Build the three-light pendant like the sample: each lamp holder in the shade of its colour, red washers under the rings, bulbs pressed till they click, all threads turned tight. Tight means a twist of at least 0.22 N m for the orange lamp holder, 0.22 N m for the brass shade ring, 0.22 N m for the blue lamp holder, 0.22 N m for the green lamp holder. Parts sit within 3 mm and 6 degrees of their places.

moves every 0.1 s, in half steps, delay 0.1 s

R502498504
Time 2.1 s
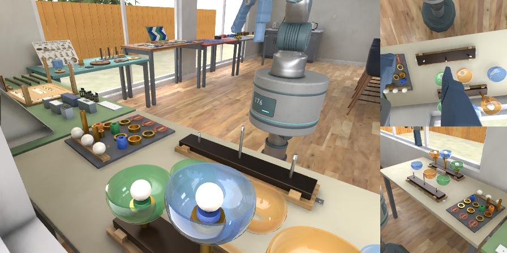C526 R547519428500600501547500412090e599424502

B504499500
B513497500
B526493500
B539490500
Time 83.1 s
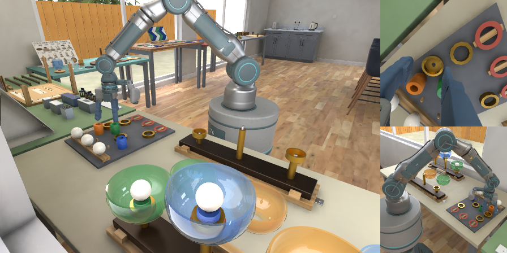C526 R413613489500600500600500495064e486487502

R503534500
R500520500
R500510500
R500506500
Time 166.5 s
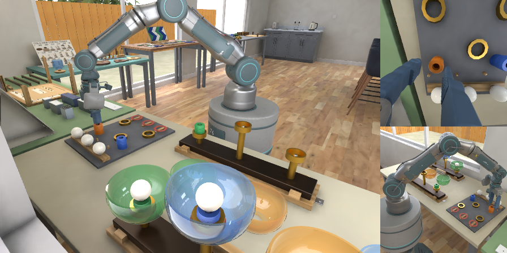C526 R401606472500600500549500413048e482494493

hold
R504498498
hold
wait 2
R503514500
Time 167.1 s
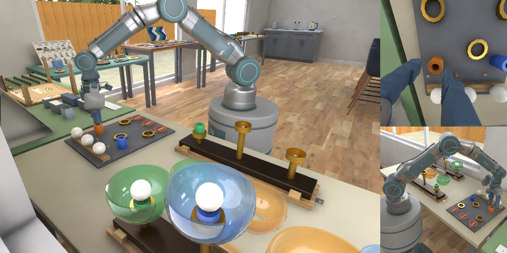C526 R401606472500600500549500413048e482494493

R504530498
R504536498
R503530500
R500520503
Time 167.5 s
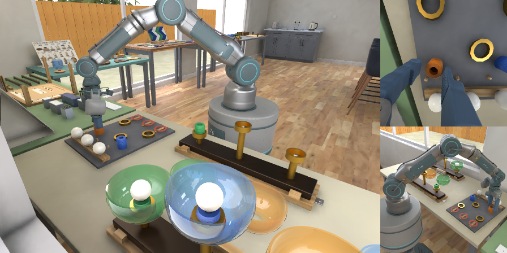C526 R402613472500600500549500413048e480496493

R500512503
R500506503
R501502501
R501500501
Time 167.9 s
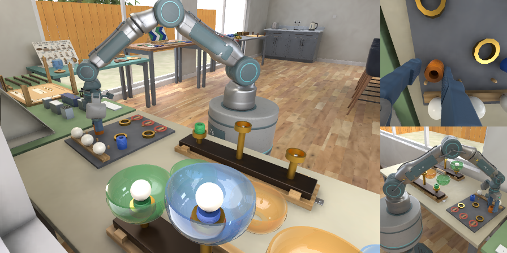C526 R401616472500600500549500413048e479498493

hold
hold
hold
R503496500499500501479
hold
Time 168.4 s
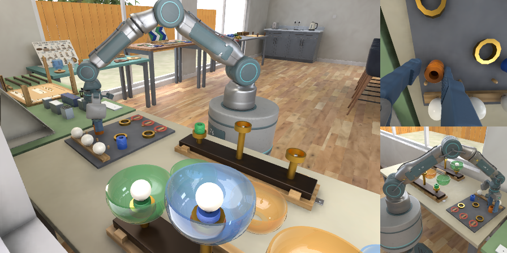C526 R401616472500600500549500413048e479498493

hold
hold
hold
hold
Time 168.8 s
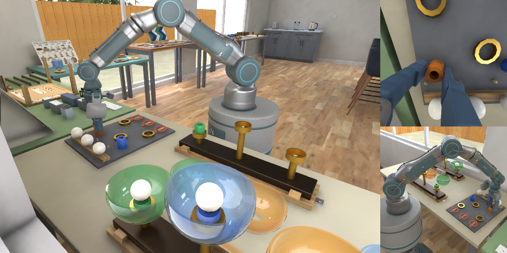C526 R401616473500600499549500413036e479498493

R504488498500498500500
R504472498500496500500
R518452493501488501500
R545438479501474501500
R570436467501462499500
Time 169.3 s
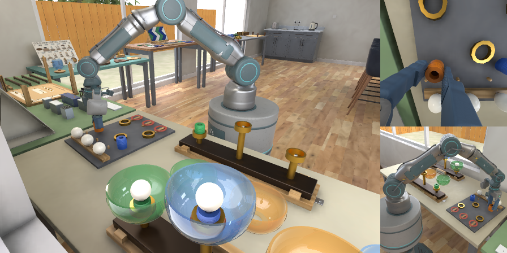C526 R403611472500600499553500415036e481494493

R583444460501454499500
R588454457501450499500
R592458456501446499500
R595462456500444497500
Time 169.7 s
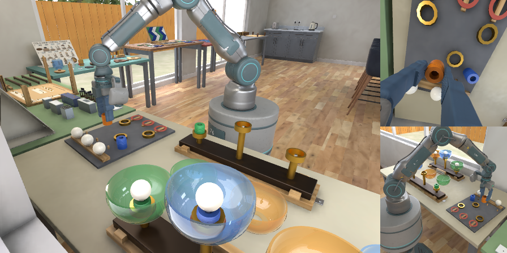C526 R419599464499600500578501437036e495481491

R595466456500440497500
R594468454500438500500
R594468454500436500500
R595470456500434497500
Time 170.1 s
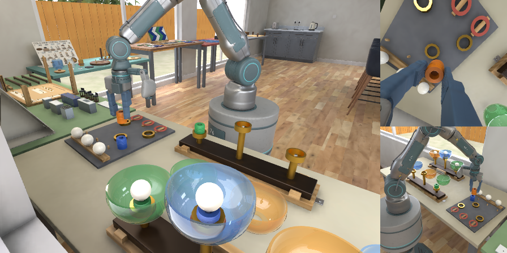C526 R439592454499600500597501477036e510471489

R594472457500432497500
R592472456501432499500
R592472456500432500500
R591474457499432499500
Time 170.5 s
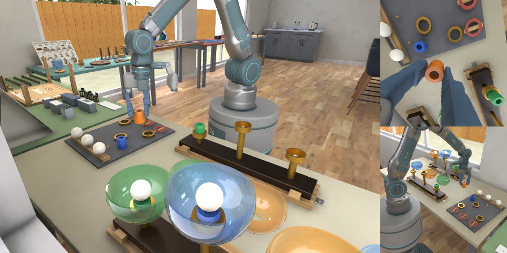C526 R460586445499600500596501528036e523464489

R590476459500432497500
R587478459501434499500
R587478459500434500500
R588476460499432499500
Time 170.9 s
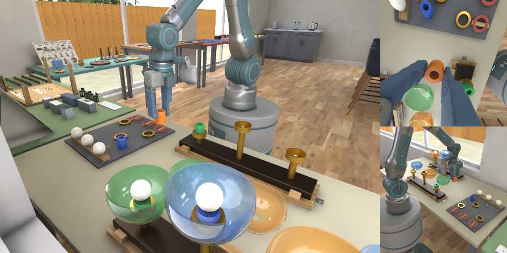C526 R479581435499600501570500572036e535460489

R590476461500432497500
R590478459500432497500
R588480457499432499500
R591478457499432499500
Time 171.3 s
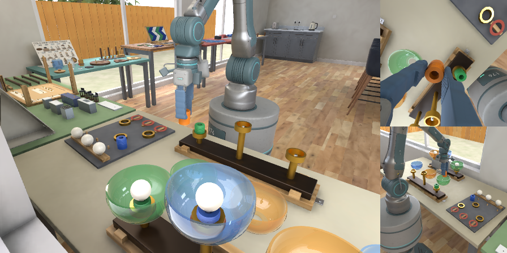C526 R498576427499600500525500597036e544458491

R593480458501432499500
R592480456500432500500
R594482454499432499500
R598482456500434497500
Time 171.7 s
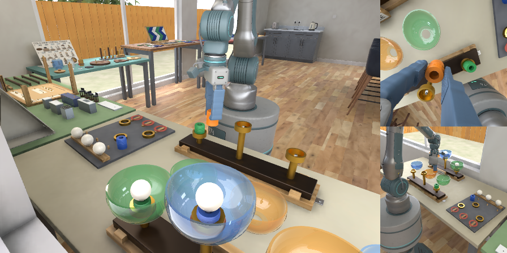C526 R518572417499600501474499596036e550457491

R598484456500436497500
R598488453499438499500
R598492453499440499500
R598496453499442499500
